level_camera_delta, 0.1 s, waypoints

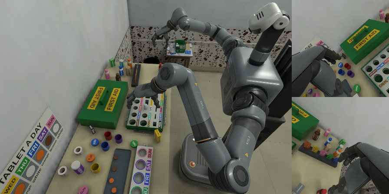R 89 570 1034, 0 100 0, -97 0 25, 66, tips 17 4 124, 27 86 125, 6 88 125, -13 40 67. L -18 536 469, 0 100 0, 97 0 -25, 96, tips 17 13 122, 29 -106 123, 6 -107 125, -18 -107 121. Base. Camera 833, -2 73 69, 100 2 0

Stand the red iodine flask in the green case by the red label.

R504572522500500500476t500512500i499489500m500488500r500500500 L516500430500500500500 B500500500
